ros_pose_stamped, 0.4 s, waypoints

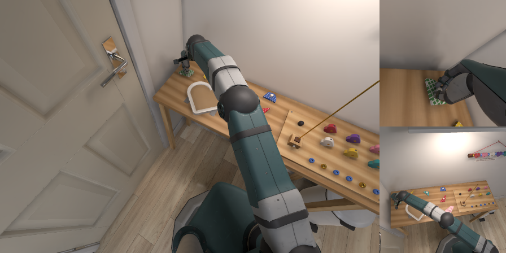R 525 625 35, -3 -4 -100, 61 79 -5, 7, tips 15 35 125, 24 56 126, 6 58 126. Camera -8 212 689, 37 28 -89, 59 -80 0
pose: {position: {x: 0.5247, y: 0.6255, z: 0.0347}, orientation: {x: -0.325, y: -0.945, z: 0.024, w: 0.010}}
gripper: {position: 0.0068}
thumb: {thumb_x: 0.0153, thumb_y: 0.0354, thumb_z: 0.1248}
index: {index_x: 0.0243, index_y: 0.0560, index_z: 0.1256}
middle: {middle_x: 0.0060, middle_y: 0.0583, middle_z: 0.1256}

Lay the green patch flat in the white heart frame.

pose: {position: {x: 0.5121, y: 0.5927, z: 0.0810}, orientation: {x: -0.467, y: -0.876, z: 0.055, w: 0.113}}
gripper: {position: 0.0000}
thumb: {thumb_x: 0.0153, thumb_y: 0.0409, thumb_z: 0.1235}
index: {index_x: 0.0239, index_y: 0.0546, index_z: 0.1251}
middle: {middle_x: 0.0059, middle_y: 0.0548, middle_z: 0.1244}
